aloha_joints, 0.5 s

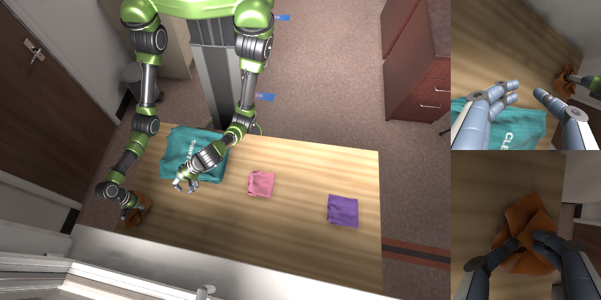R joints 7 39 60 28 -100 78, 710 -274 829, 14 -21 -97, 12 -97 23, 21, tips 0 -20 145, 12 18 146, -12 18 147. L joints -15 16 112 40 -77 131, 598 -8 962, 33 -26 -91, 31 -88 36, 23, tips 0 20 145, 12 -19 147, -12 -19 147. Torso joints 569. Base. Camera 876 358 2022, -41 -19 -89, -21 97 -11
[-0.255, 0.276, 1.954, 0.692, -1.351, 2.289, 0.18, 0.000, 0.020, 0.145, 0.012, -0.019, 0.147, -0.012, -0.019, 0.147, 0.122, 0.682, 1.054, 0.485, -1.743, 1.359, 0.17, 0.000, -0.020, 0.145, 0.012, 0.018, 0.146, -0.012, 0.018, 0.147, 0.569, 0.000, 0.000, 0.000]

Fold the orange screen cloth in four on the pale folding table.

[-0.255, 0.276, 1.954, 0.692, -1.351, 2.289, 0.18, 0.000, 0.021, 0.145, 0.012, -0.019, 0.147, -0.012, -0.019, 0.147, 0.122, 0.682, 1.053, 0.485, -1.743, 1.359, 0.04, 0.000, -0.012, 0.145, 0.012, 0.009, 0.147, -0.012, 0.009, 0.147, 0.569, 0.000, 0.000, 0.000]
